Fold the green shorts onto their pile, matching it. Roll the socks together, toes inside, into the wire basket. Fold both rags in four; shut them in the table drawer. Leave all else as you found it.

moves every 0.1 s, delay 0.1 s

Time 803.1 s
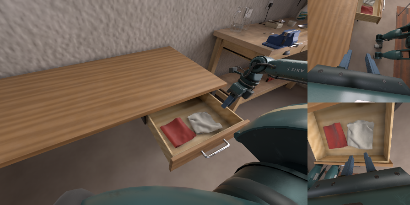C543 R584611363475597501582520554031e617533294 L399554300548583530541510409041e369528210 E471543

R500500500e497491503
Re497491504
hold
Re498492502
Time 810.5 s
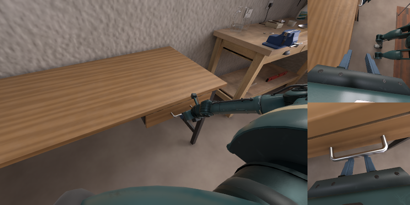C543 R544653383475583550589500545031e600559314 L399554300547583530541510409041e369528210 E471543

R498499505
R498499504
R498499504
R497499506
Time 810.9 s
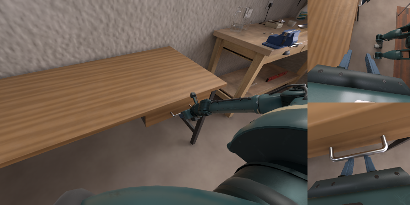C543 R544653384475583550589500545031e598559315 L399554300547583530541510409041e369528211 E471543

R496499508
R500499500
hold
hold
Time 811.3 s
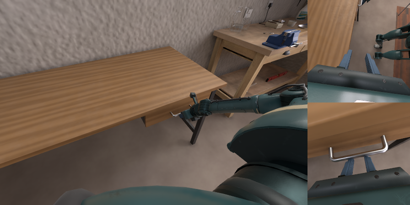C543 R544653384475583550589500545031e598559315 L399554300547583530541510409041e369528210 E471543

hold
hold
hold
R503498494500500500504
R507498486500500500511
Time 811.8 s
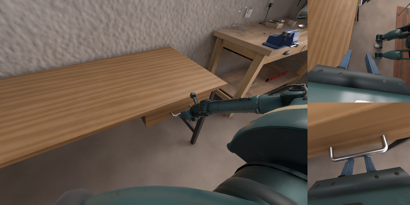C543 R544653384475583550589500545031e599559315 L399554300547583530541510409041e369528210 E471543

R513499476
R516498470500500500510
R518493469
R519489470500500500510
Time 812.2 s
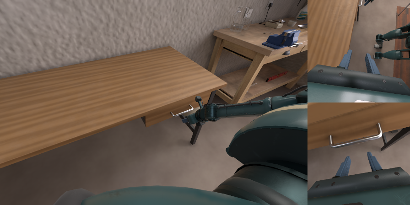C543 R549651374475582551589500545051e604556310 L399554300548583530541510409041e369528210 E471543

R520485473
R520482477499500500509
R519478481
R520476482500500500507
